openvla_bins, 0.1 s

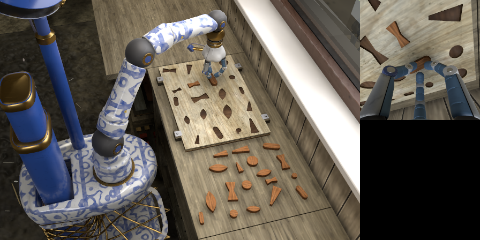R 128 -187 1624, -1 66 75, 65 -57 51, 18, tips 0 -16 147, 16 9 146, -15 9 147. Base. Camera 1943, 0 -66 -75

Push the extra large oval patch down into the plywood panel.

129 129 128 128 128 128 18 128 129 128 127 127 128 129 128 128 128 128 128
